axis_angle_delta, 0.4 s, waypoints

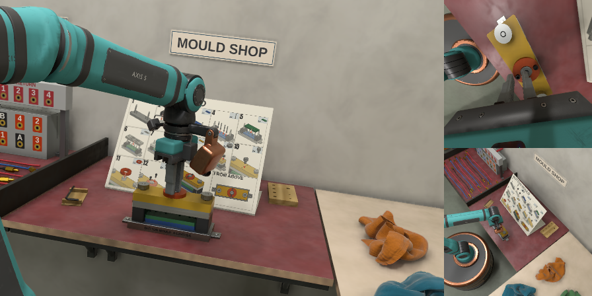R 433 1 115, 0 0 -100, 100 4 0, 17. Base. Camera -311 -484 444, 87 43 -24, 47 -88 11

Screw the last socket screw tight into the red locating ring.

position: 0.0 0.0 0.0; rotation: 0.00 -0.01 1.00 63.4
base: 0.0 0.0 0.0
